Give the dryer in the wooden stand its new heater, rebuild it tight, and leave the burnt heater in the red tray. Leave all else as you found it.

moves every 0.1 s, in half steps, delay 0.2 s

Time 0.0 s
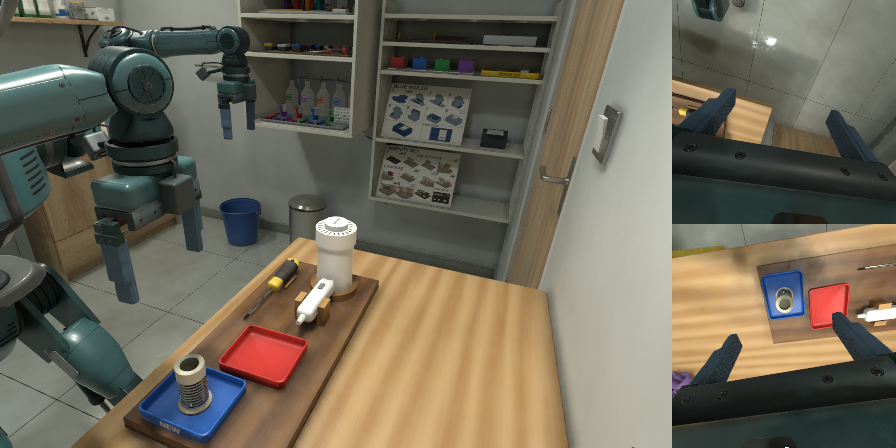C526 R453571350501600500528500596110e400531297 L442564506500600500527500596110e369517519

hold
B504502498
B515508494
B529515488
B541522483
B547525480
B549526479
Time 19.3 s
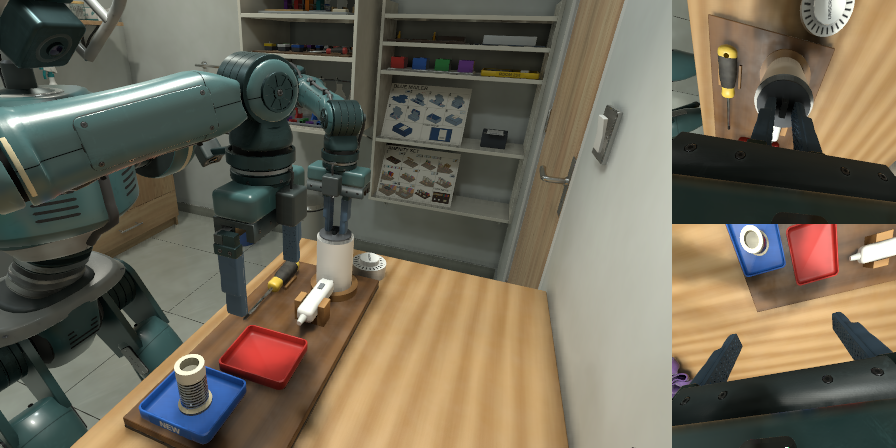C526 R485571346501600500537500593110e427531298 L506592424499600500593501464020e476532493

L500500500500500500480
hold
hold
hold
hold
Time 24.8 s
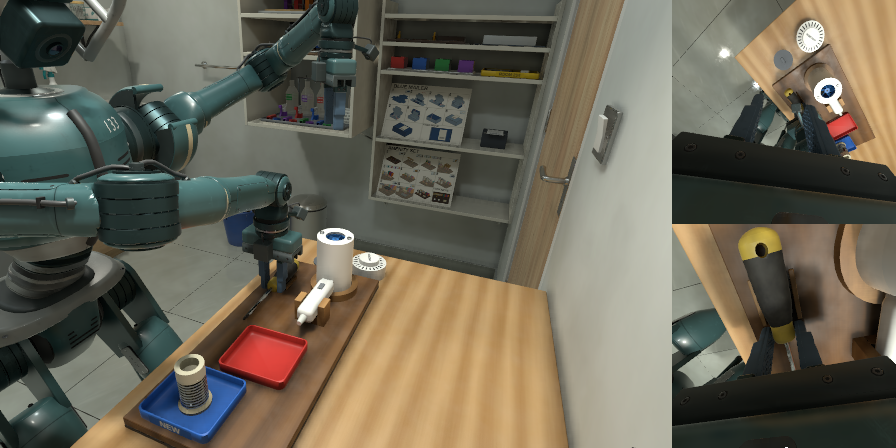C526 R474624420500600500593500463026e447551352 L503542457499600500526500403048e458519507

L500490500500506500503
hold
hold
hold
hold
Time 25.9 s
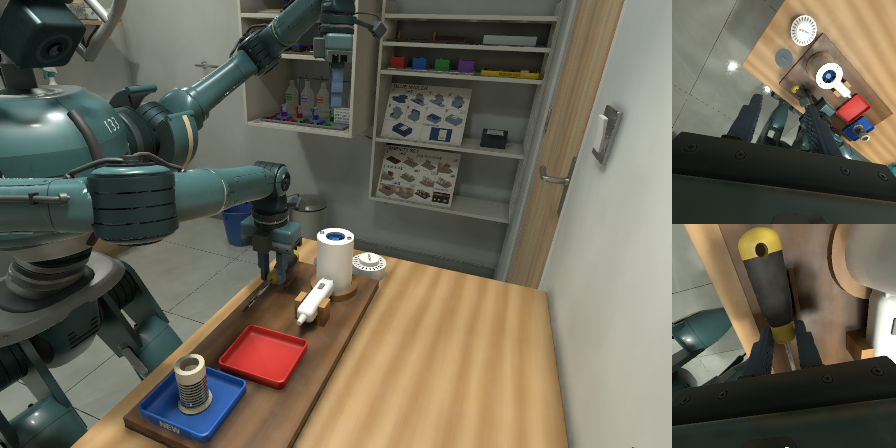C526 R475616420503600507593500463026e447547344 L503536457499600500507500400051e457516505

R507404505577500471500e469510363 L463500444500524500500e499480487
R505402504577500471500 L446500421500524500500e504474478
R505398504578500469500 L435500404500522500500e507468469
R506396502578500469500 L432500400500522500500e509462459
R505394498579500470500 L434500401499522502500e507460451
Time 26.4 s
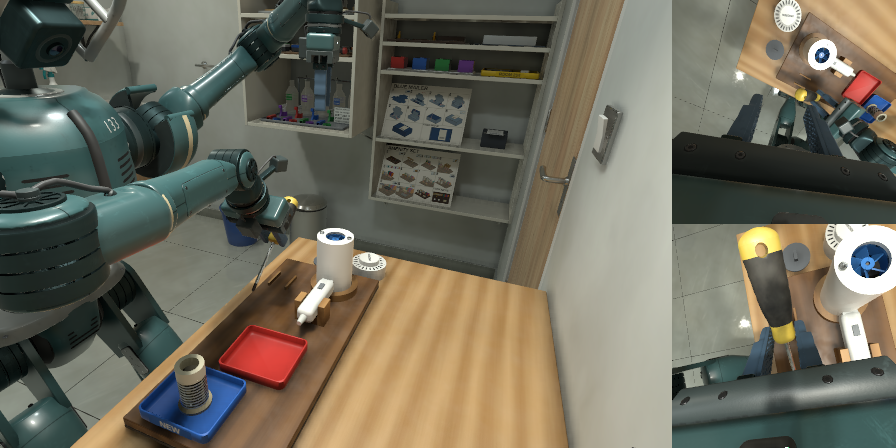C526 R476591421525573564593500463026e439551311 L494536443500600501486500401051e458510501

R504396495575498470500 L439500410499518502500e506460449
R503416497560498475500 L453500431499512502500e504470459
R503440499542500484500 L469500457497506501500e503482474
R503470499524500492500 L488500481497502501500
hold
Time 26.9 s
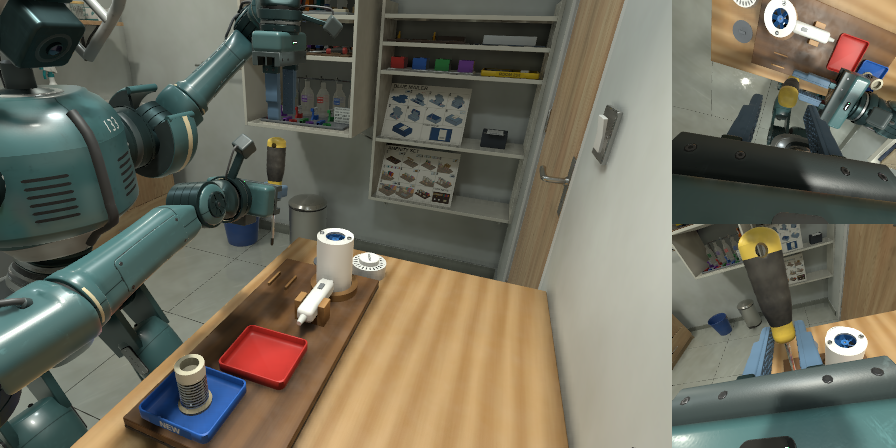C526 R477566420536513593593499464026e429570300 L479536420499600501470501405051e459501490

hold
L500500500
hold
hold
L498518499500500500496
L497538497500500500494
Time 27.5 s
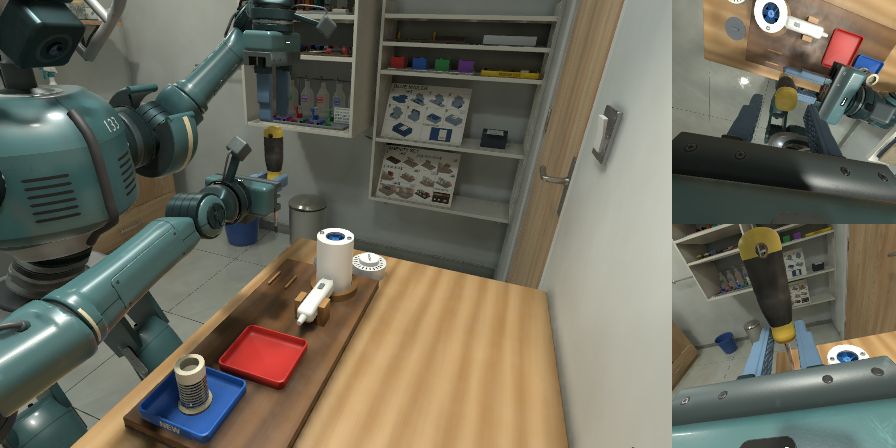C526 R477564420536506593593500464026e429571300 L478536419499600500469500405051e459501489

L497556497
L496566499e509516510
L498566499e507516511
L498562499e510516508
L500546500e509514505
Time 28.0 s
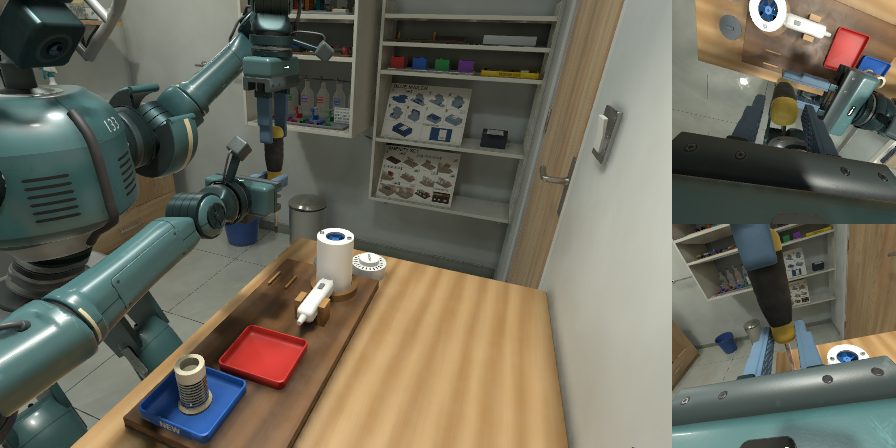C526 R477564420536506593593500464026e429571300 L478551418499600500469500405045e462505491

L499530502
L499514502
hold
hold
L500500500500502500473
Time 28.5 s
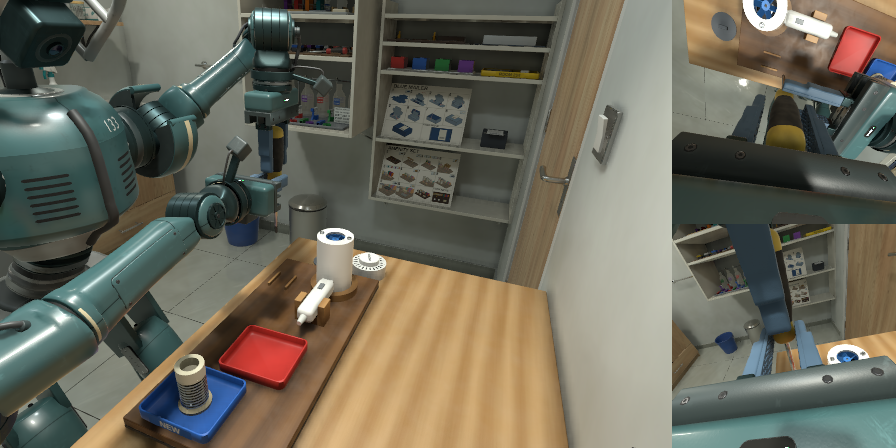C526 R477564420536506593593500464026e429571300 L478558418499600500469500405045e463508492

hold
L500500500500500500500
hold
hold
hold
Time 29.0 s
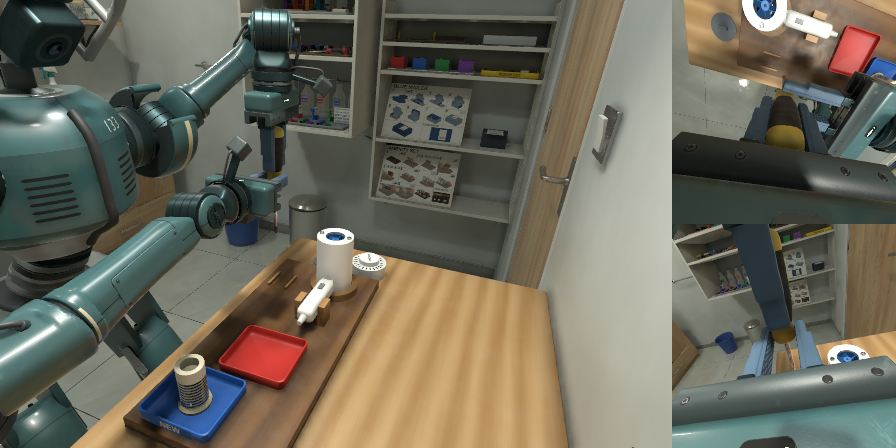C526 R477564420536506593593500464026e429571300 L478558418499600500469500405029e463508492

hold
hold
R500500500500500500520
hold
hold
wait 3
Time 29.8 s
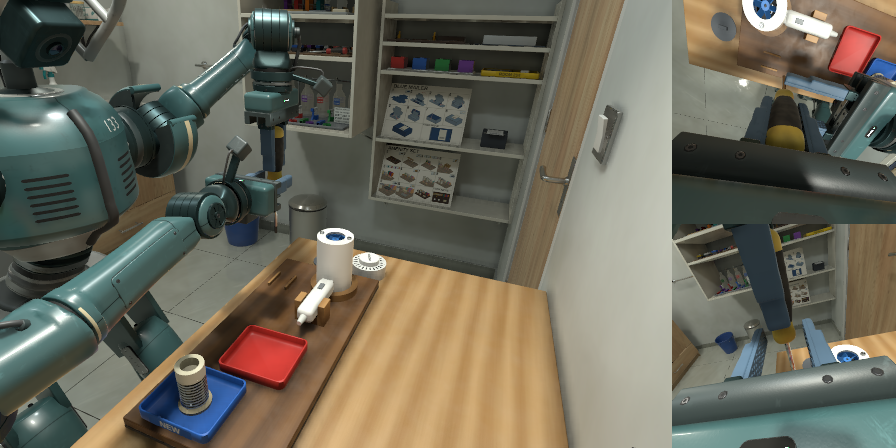C526 R477564420536506593593500464046e429570300 L478558418499600500469500405029e463508492

R498500495
R492500480
R491502471 L506500502500502500500
R496508471 L519498505500506500500
R506522479497500501500 L538498514500514500500
R521534484495500502500e512394491 L553498519498524499500
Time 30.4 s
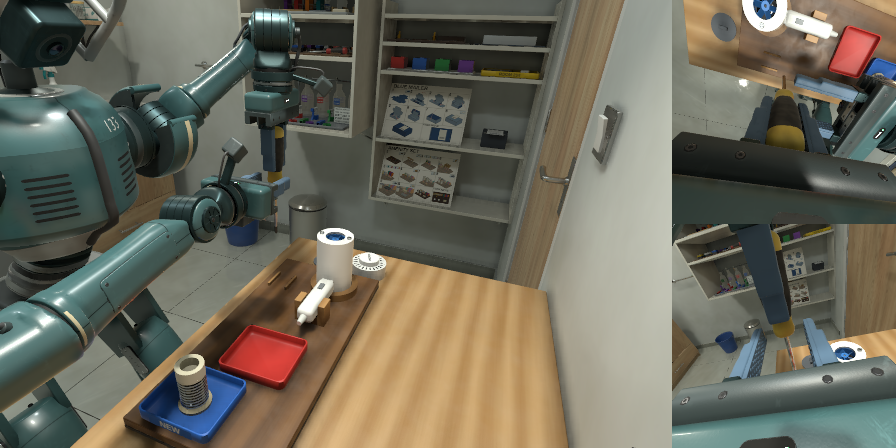C526 R476564415536506593593500464046e426567295 L479558419499600500467500406029e464508492

R534542483e518370509 L560500522498530499500
R548554475495502502500 L565500526499538497500e509518505
R557576468492502504500 L568500525499546497500e511516504
R564586466490500503500 L554500520498544499500e510512502
R562584470490500503500 L532508512500532500500
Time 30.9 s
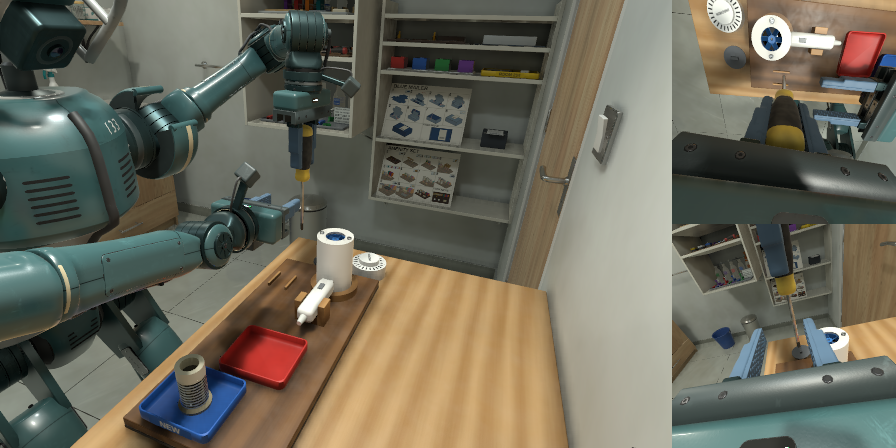C526 R484575410536510593593500464046e430543298 L493558425500600500444499417029e466514494

R549566476492500504500 L513506505500518500500
R532546482495500502500
R519524490 L500498500
hold
R500502500
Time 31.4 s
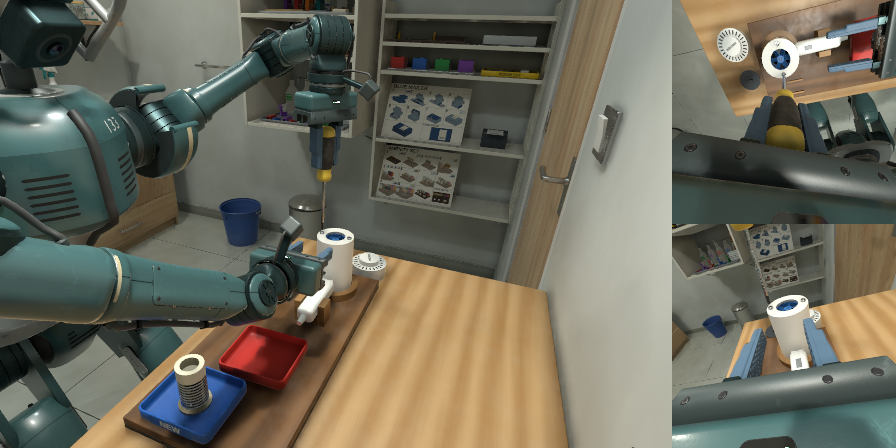C526 R497593403535517592594500465046e435543306 L500559427499600499428499430029e468515494

hold
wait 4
L498500499
hold
hold
hold
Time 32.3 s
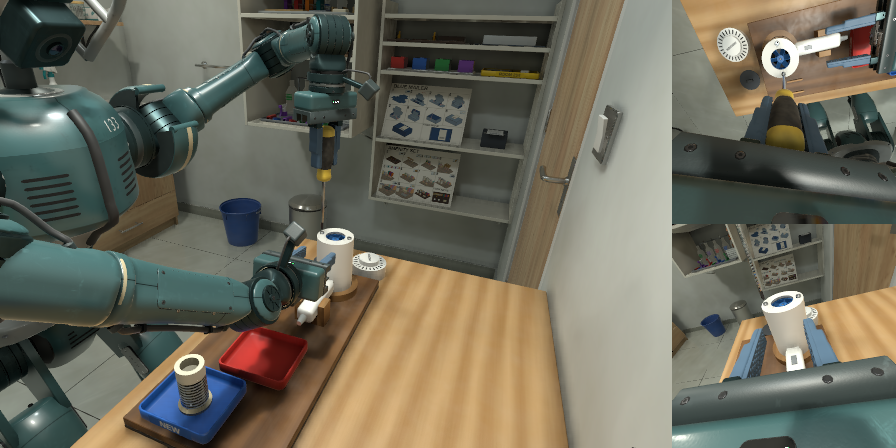C526 R497593403535517592593500464046e435543306 L499559427499600499428499430029e468515494

L501510498500496500500
L503518499502484501500
L503514499502450501500
L501506498502414501500e492486497
L499504497502392501500
L498502499502384501500e488480498
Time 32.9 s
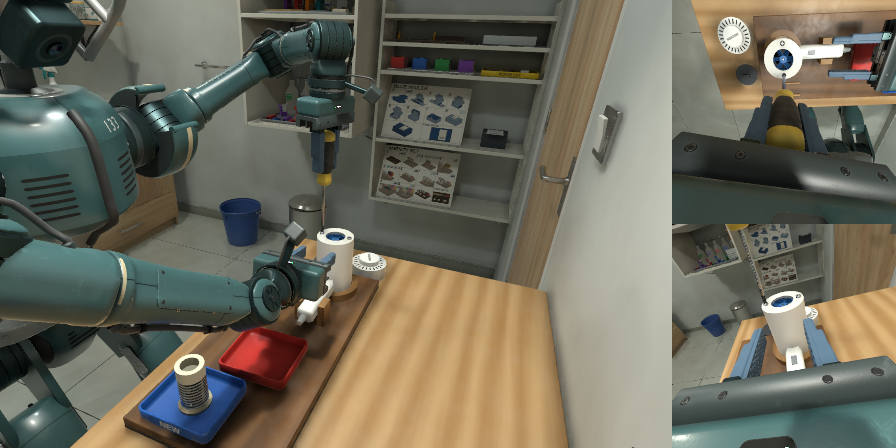C526 R497593403535517592593500464046e435543306 L500561427499600500456500410029e467515494

L500502500500380500500e494492500
L500502500500378500500
L501502498502380501500
L501502498502380501500e503502499
L501502498502378501500
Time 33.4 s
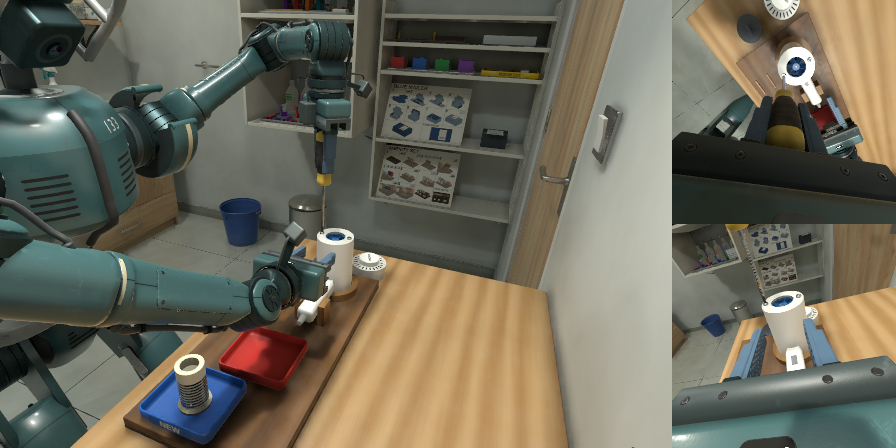C526 R497593403535517592593500464046e435543306 L500561427500600500560500420029e465512493

L500502500500378500500e501504503
L500502500500380500500
L500502500500380500500e502502501
L501502498502380501500
L503502499502376501500e504504500
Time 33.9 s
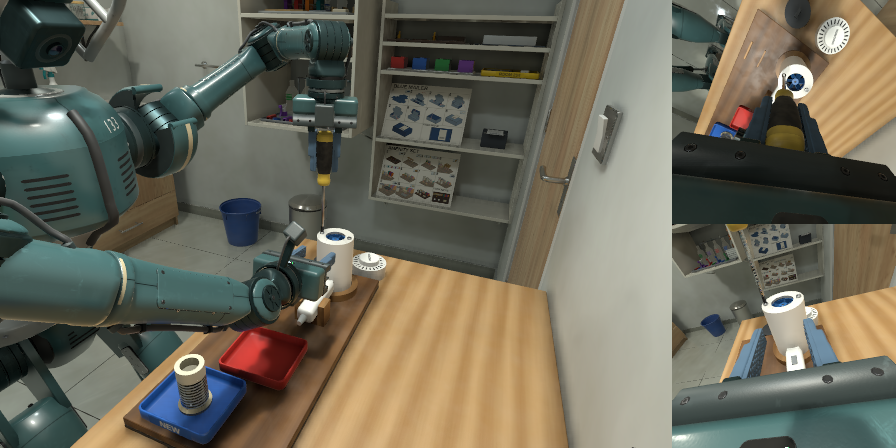C526 R497593403535517592593500464046e435543306 L500561426500600500598500518029e466512493

L502502501500378500500
L502502501500380500500
L500502500500380500500e500500500
L500502500502380501500
L500502500502380501500e502504501
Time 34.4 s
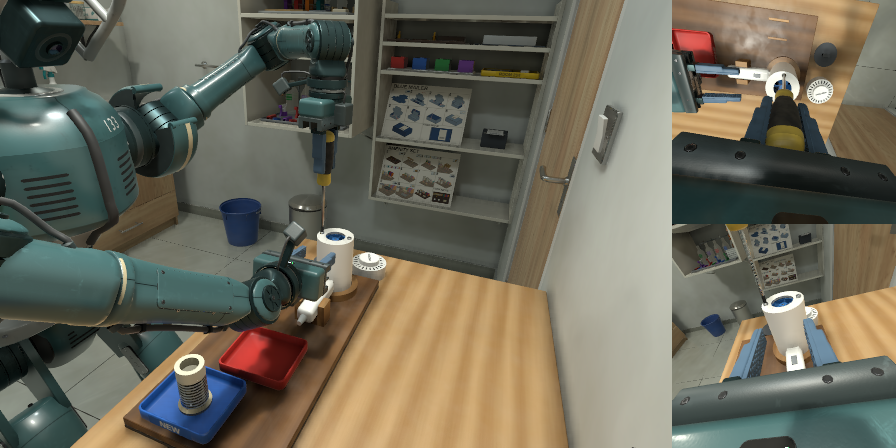C526 R497593403535517592593500464046e435543306 L500561426500600501525499597029e466512493

L500502500502376501500
L500502500500378500500e501504503
L500502500500380500500
L500502500502380501500e502504501
L500502500502380501500
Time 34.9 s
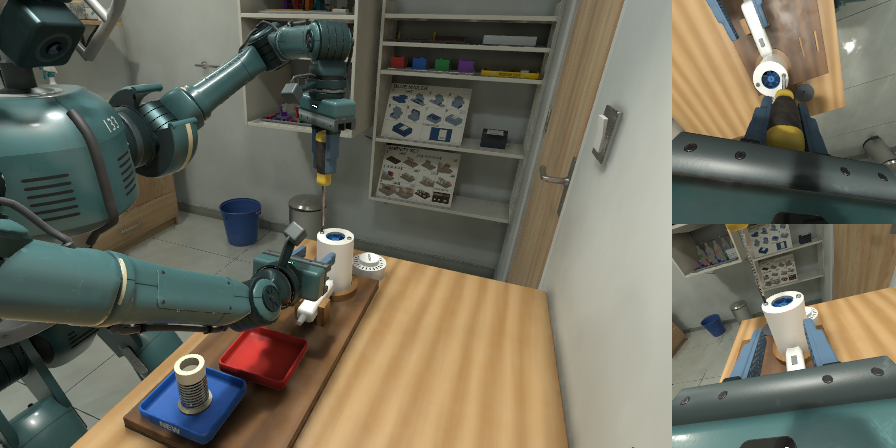C526 R497593403535517592593500464046e435543306 L500561427499600501425499566029e466512493

L500502500502386501500
L500502500500400500500
L500494500500444500500
L500488500500494500500
L500488500500546500500
